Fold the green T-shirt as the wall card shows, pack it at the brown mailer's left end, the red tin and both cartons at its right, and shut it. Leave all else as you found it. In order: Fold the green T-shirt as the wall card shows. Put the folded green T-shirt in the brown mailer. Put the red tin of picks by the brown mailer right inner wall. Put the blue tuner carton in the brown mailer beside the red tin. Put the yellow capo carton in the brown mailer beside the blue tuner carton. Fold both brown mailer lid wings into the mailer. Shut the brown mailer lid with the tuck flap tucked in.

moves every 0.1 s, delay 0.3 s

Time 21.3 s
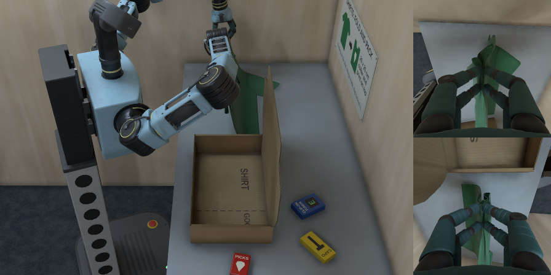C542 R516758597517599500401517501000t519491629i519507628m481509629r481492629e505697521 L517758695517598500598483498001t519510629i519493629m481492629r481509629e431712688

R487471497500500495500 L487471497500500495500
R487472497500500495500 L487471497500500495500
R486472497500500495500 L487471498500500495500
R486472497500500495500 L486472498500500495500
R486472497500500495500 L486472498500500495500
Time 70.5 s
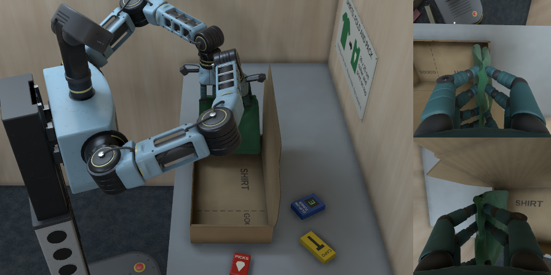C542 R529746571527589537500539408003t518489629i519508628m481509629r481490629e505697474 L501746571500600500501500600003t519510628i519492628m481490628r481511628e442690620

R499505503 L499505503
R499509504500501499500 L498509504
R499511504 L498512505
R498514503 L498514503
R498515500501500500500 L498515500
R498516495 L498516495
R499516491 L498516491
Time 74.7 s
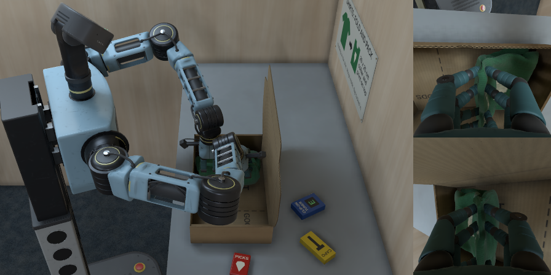C542 R528786533528583548499550413002t518489629i519508628m481509629r481490629e504715436 L500787534500599510501490599003t519511628i519492628m481491628r481511629e466705591

R499511485 L499510485502500499500
R499510486501500500500 L499510486t500481490r500470481
R498509488502500500500 L498509488501500500500
R499508490 L499507490
R499506492 L499505492501501500500
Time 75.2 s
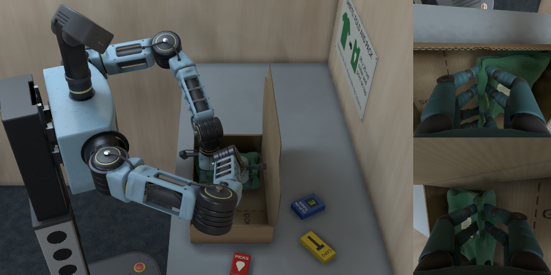C542 R528791527528582549499552414002t518489629i519508628m481509629r481490629e502717430 L500791527500599513500487599003t519511628i519492628m481491628r481511629e468708584

L499504495
hold
hold
hold
hold
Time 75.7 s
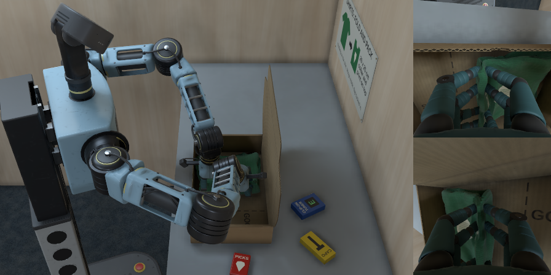C542 R528795523528581551499553415002t518489629i519508628m481509629r481490629e500719426 L500794523500599514501486599003t518511628i519492628m481491628r481511629e469710578

hold
R499499501 L499499501
R499499502 L499499502
hold
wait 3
R498500499 L498500499
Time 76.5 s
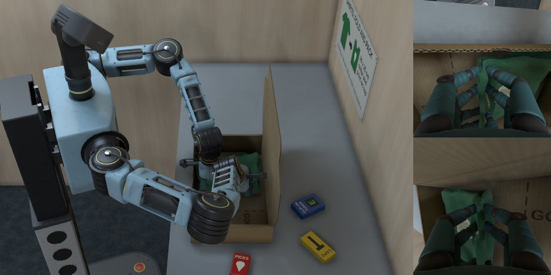C542 R528795523528581551499553415002t518489629i519508628m481509629r481490629e500719426 L500795523500599514501486599003t518511628i519492628m481491628r481511629e469710579

R498501497501500499500 L498501497
R498502494 L498503495501499500500
R498504492502500500500 L498504492
R498504490 L498504491502500500500
R499505489502501500500t500520489 L498504490
R499505490 L498504490502500499500
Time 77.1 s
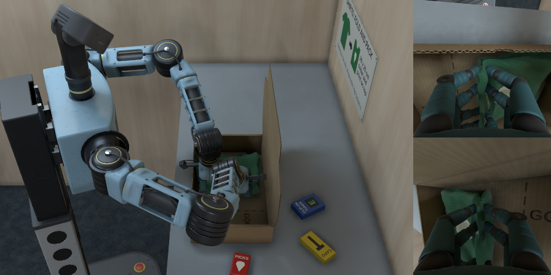C542 R528795521528581552500554416002t518489629i519508628m481509629r481490629e499719425 L500796522500599515500485599003t518511628i519492628m481491628r481511629e469711577

R499505490502500500500 L498505490
R499505490502500500500 L498505490502500500500i500527483m500529482
R499505490502500500500 L498505490502500500500
R499506489502500500500 L499505490502500500500
R499505490502500500500 L499505490502500500500
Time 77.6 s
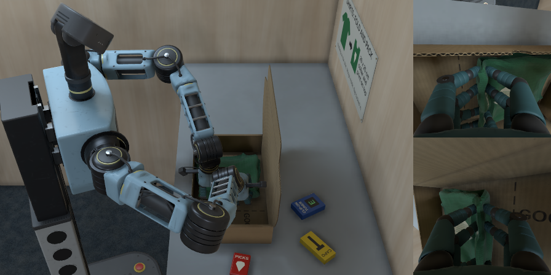C542 R528798517528579554499556417002t518489629i519507628m481509629r481490629e496720421 L500798517500598518500482598003t518511628i519492628m481491628r481511629e469713571

R499504492502500500500e496500495 L499504492502500500500e499512489
R499503494 L499503494e500513492
Ri500473483 Le500510497
hold
L499499500500500499500
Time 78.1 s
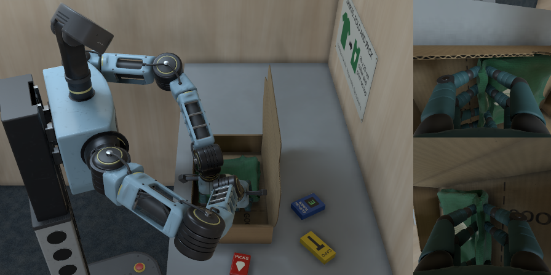C542 R528800513528578556499559419002t518489629i519507628m481509629r481490629e494721418 L500800514500598520500480598003t518511628i519492628m481491629r481511629e469716566

L498500500
hold
hold
hold
hold
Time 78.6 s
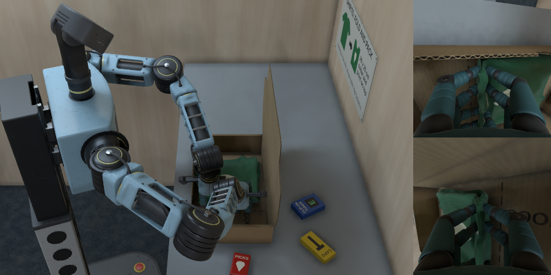C542 R528800513528578556499559419002t518489629i519507628m481509629r481490629e493721417 L500800513500598521500479598003t518511628i519492628m481491629r481511629e469718566

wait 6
R499499501 L499499501
Rt500518491i500476486m500473484r500528483 Lt500482491i500526484m500527483r500471482
R499499502t500515493i500480489m500478488r500524487 Lt500484493i500523487m500525486r500474485
Rt500514494i500482491m500480489r500522488 Lt500485493i500522488m500523487r500475486
R499500502t500509496i500488494m500486493r500516492 L499500501t500490496i500515493m500517492r500482491
Rt500498500i500502501m500501500r500501499 Lt500501500i500499500m500501499r500498498
R499498500t500489502i500514503m500513502r500489501 L499499500t500511502i500486503m500488502r500510502
R499497499t501491502r500489502 L499497499m500487502r500510502
R499496498t501484501i500521502m500520501r500481501 L499496498t500518502i500479503m500480502r500518502
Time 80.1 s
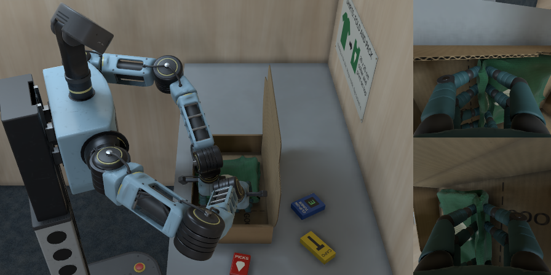C542 R528800513528578556499559419003t518489629i519508628m481509629r481489629e493721418 L500800513500598521500479598003t518511629i519492628m481491629r481511629e469718566

R499496498t500494500i500509501m500509501r500492501 L498495498t500507501i500491501m500490501r500509501
Rt500494500i500508500m500508500r500492500 Lt500506500i500492500m500492500r500508500
R498497500m500502500r500498500 Li500498500m500498500r500503500
R498498500i500502500r500498500
hold
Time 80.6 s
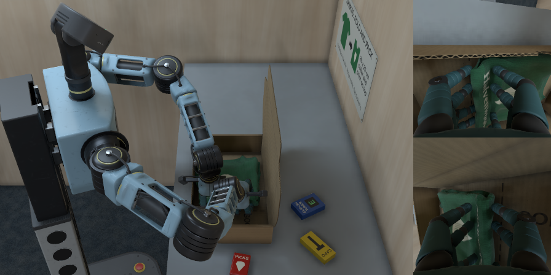C542 R528799512528578556499559419036t519474631i519526631m481526631r481474631e493721417 L500799512500598521500479598037t518527631i519474631m481474631r481526631e469717565

L499499500
hold
hold
L499499501
hold
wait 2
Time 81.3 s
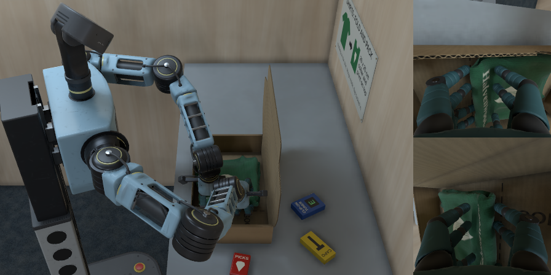C542 R528799512528578556499559419040t519472631i519528631m481528631r481472631e493720417 L500799512500598521500479598040t518528631i519472631m481472631r481528631e469717565

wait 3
R498491500t500499500m500501500r500499500 L499491499i500499500
R498483498t500498500i500501500 L498482497499501501500t500501500m500499500r500501500
R497472496498500501500 L498472497498501501500
R496466493497501502500t500498500i500502500m500502500r500498500 L496466499497501500500t500502500i500498500m500498500r500502500
R492459488495504506500 L496459504495500500500m500498500
R489456483494507509500t500498500i500503500m500503500r500497500 L495455510494500500500t500502500i500497500m500497500r500503500
R486456479492509512500i500502500 L494455516493500500500r500502500
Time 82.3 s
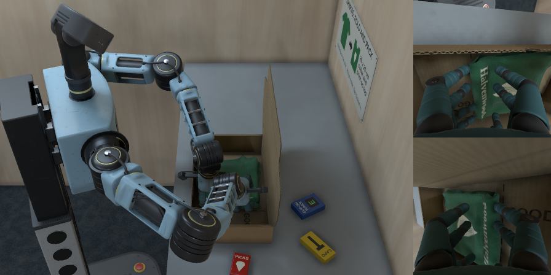C542 R528793511528578555499558419042t519471631i519529631m481528631r481472631e491719415 L500793511500598520501480598041t518529631i519471631m481471631r481529631e469715566

R486461477492510513500t500498500i500502500m500503500r500497500 L493459520493500500500t500502500m500498500r500502500
R488471476492511513500i500502500m500502500r500498500 L492468523494500500500i500498500
R491482476493512512500t500498500i500502500m500502500r500498500 L492477524495500501500t500502500m500498500r500502500
R494491477494513510500 L492485524496501501500
R496496478495515509500t500498500i500502500m500502500r500498500 L491489524i500498500m500498500r500502500
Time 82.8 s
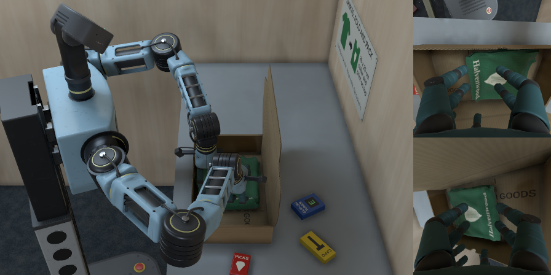C542 R523776503522586545482549415047t519469631i519531631m481532631r481468631e485713409 L498775516501599510501490599046t518531631i519469631m481469631r481531631e468705578

R498498478495516508500 L490492524t500501500
R498499478496516508500t500498500i500502500r500498500 L490493525499501500500t500502500i500498500m500498500r500502500
R498500478496516508500t500499500 L490493526499502500500
R498500478496516507500t500498500i500502500m500502500r500498500 L490494527
R498500478495516507500t500499500 L489494528499502501500i500499500m500499500r500501500
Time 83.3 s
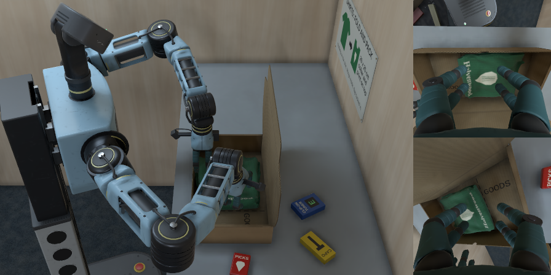C542 R521773493517592535459539418051t519466631i519533631m481534631r481466631e480713405 L495769526500600506502494600050t518533631i519467631m481467631r481533631e465701591

R498499479495516507500t500498500i500502500 L488495529t500501500i500498500m500498500r500502500
R499499479496516507500t500499500r500499500 L488495530499501501500
R499499480496516507500t500498500i500502500m500502500r500498500 L487495531499502500500t500502500i500498500
R499499480496516508500t500499500 L487496532
R499499480495516508500t500499500i500502500m500502500r500498500 L487496533499502500500m500499500r500502500
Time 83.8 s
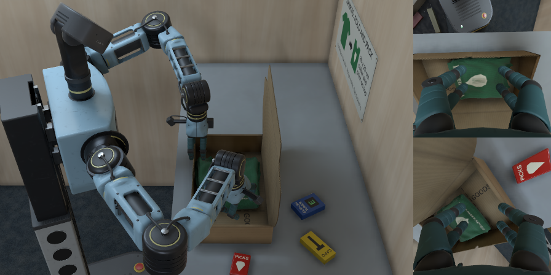C542 R521773483514596526437529428055t519464631i519535631m481535631r481465631e476714402 L491767537500600504505496600053t518535631i519465631m481465631r481535631e460700603

R499499481495516508500t500499500 L486497533i500499500
R499500481496516507500t500498500i500502500m500502500r500498500 L486498534499502501500t500501500i500498500m500498500
R499500482496516507500 L485498535
R499499483496516507500i500502500m500502500r500498500 L485498536499502501500t500502500i500498500m500498500r500501500
R499499485495516507500t500499500 L485498536499501500500
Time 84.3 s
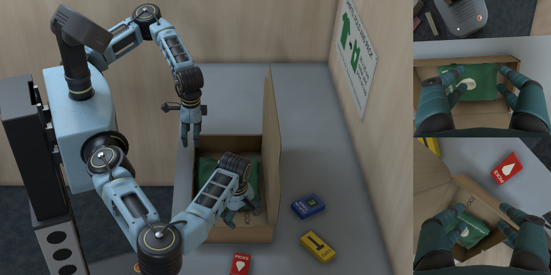C542 R520773474508598518419517444058t519463631i519537631m481537631r481463631e474715401 L486766551500600502507498600056t518536631i519464631m481464631r481537631e451700616

R499499486496516507500t500498500i500502500m500502500r500498500 L484499537499501500500i500498500m500498500r500502500
R499501487496516505500 L483500538499502500500
R499502487497515503500i500502500m500502500r500498500 L482501539t500502500i500498500m500498500r500502500
R499504487497515501500 L481502540500502501500
R500505487497515501500t500499500i500502500m500502500r500498500 L480502542501502500500i500498500m500498500r500502500
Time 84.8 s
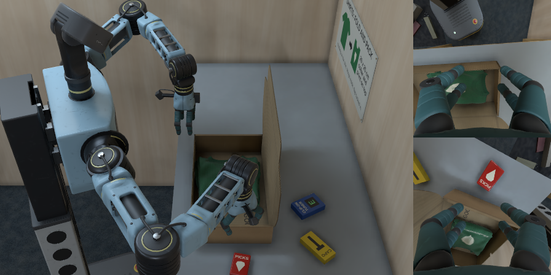C542 R520773467501599511406505466063t519460631i519539631m481539631r481461631e473715400 L480765568500600500510500600060t518538631i519462631m481462631r481538631e435702630

R500508488497515501500 L479503543501503500500
R501510489497514501500t500498500i500502500m500502500r500498500 L478504545t500502500i500498500m500498500r500502500
R501512490497514500500 L476506547501502501500
R501513490497514500500t500498500i500502500m500502500r500498500 L476507548501502501500i500498500m500498500r500502500
R501514490497515500500 L475507549501503501500
